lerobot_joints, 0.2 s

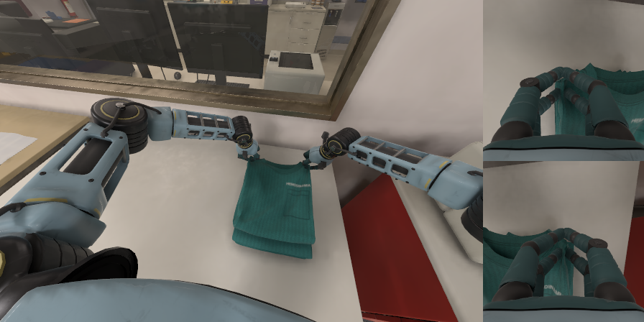R joints 86 32 -106 75 -98 50 -45, 625 -148 122, 35 15 -92, 7 -99 -14, 0, tips 18 -3 131, 19 5 132, -19 8 133, -19 -7 133. L joints 90 27 -113 81 -103 51 -23, 602 106 122, 36 -10 -93, 6 -99 13, 0, tips 19 4 131, 19 -5 132, -19 -9 130, -19 8 130. Torso joints 714. Base. Head 15 50. Camera 129 20 659, 62 17 -77, 26 -97 0
{"right_j1.pos": 85.5, "right_j2.pos": 32.0, "right_j3.pos": -106.0, "right_j4.pos": 74.8, "right_j5.pos": -98.5, "right_j6.pos": 50.3, "right_j7.pos": -44.5, "right_grip.pos": 0, "right_thumb_x.pos": 18.5, "right_thumb_y.pos": -3.3, "right_thumb_z.pos": 131.0, "right_index_x.pos": 18.6, "right_index_y.pos": 5.4, "right_index_z.pos": 132.3, "right_middle_x.pos": -18.6, "right_middle_y.pos": 7.9, "right_middle_z.pos": 132.5, "right_ring_x.pos": -18.6, "right_ring_y.pos": -7.4, "right_ring_z.pos": 133.3, "left_j1.pos": 90.5, "left_j2.pos": 26.8, "left_j3.pos": -113.3, "left_j4.pos": 80.7, "left_j5.pos": -103.2, "left_j6.pos": 50.5, "left_j7.pos": -22.8, "left_grip.pos": 0, "left_thumb_x.pos": 18.6, "left_thumb_y.pos": 3.7, "left_thumb_z.pos": 130.5, "left_index_x.pos": 18.6, "left_index_y.pos": -4.9, "left_index_z.pos": 132.4, "left_middle_x.pos": -18.6, "left_middle_y.pos": -8.6, "left_middle_z.pos": 129.6, "left_ring_x.pos": -18.6, "left_ring_y.pos": 7.7, "left_ring_z.pos": 129.8, "t1.pos": 713.7, "forward.pos": 0.0, "left.pos": 0.0, "turn_left.pos": 0.0, "pan.pos": 15.0, "tilt.pos": 50.0}

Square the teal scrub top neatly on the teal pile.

{"right_j1.pos": 85.0, "right_j2.pos": 32.3, "right_j3.pos": -105.7, "right_j4.pos": 74.7, "right_j5.pos": -98.0, "right_j6.pos": 49.5, "right_j7.pos": -45.1, "right_grip.pos": 0, "right_thumb_x.pos": 18.5, "right_thumb_y.pos": 29.5, "right_thumb_z.pos": 105.8, "right_index_x.pos": 18.6, "right_index_y.pos": -41.0, "right_index_z.pos": 87.4, "right_middle_x.pos": -18.6, "right_middle_y.pos": -39.7, "right_middle_z.pos": 86.8, "right_ring_x.pos": -18.6, "right_ring_y.pos": 41.8, "right_ring_z.pos": 85.2, "left_j1.pos": 90.1, "left_j2.pos": 27.3, "left_j3.pos": -113.1, "left_j4.pos": 80.9, "left_j5.pos": -103.3, "left_j6.pos": 49.5, "left_j7.pos": -22.8, "left_grip.pos": 0, "left_thumb_x.pos": 18.6, "left_thumb_y.pos": -27.3, "left_thumb_z.pos": 106.6, "left_index_x.pos": 18.6, "left_index_y.pos": 41.7, "left_index_z.pos": 86.5, "left_middle_x.pos": -18.6, "left_middle_y.pos": 32.1, "left_middle_z.pos": 93.9, "left_ring_x.pos": -18.6, "left_ring_y.pos": -33.5, "left_ring_z.pos": 93.0, "t1.pos": 713.7, "forward.pos": -0.2, "left.pos": 0.0, "turn_left.pos": 0.0, "pan.pos": 14.9, "tilt.pos": 50.0}
